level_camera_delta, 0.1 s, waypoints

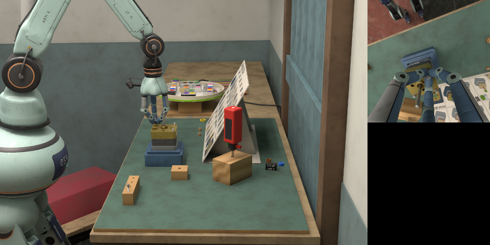R -109 547 1822, 0 100 0, 79 0 61, 3, tips 0 -10 146, 8 4 146, -9 5 146. Base. Camera 693, -1 29 96, 100 2 0

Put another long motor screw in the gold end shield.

R500499500500501500505t500497499i503502499m497502500 B500501500
